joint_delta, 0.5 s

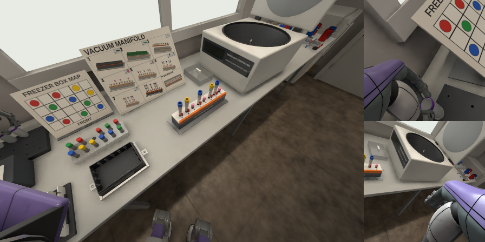R joints 48 77 33 131 89 -108 35, 358 -352 1114, 0 0 -100, 100 0 0, 96, tips 15 -12 123, 21 106 124, 4 106 125, -13 107 122. L joints 148 111 -121 62 108 -51 -42, 284 729 840, 0 0 -100, -97 -24 0, 19, tips 16 -31 124, 24 -65 125, 7 -64 125, -10 -40 63. Torso joints 375. Base. Head 12 54. Camera 174 15 1244, 57 12 -81, 21 -98 0

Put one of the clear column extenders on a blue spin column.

Rt500500500i500500500r500500500 L394511749600403369628485t500489497i499506498m499506498r500499496 E501500
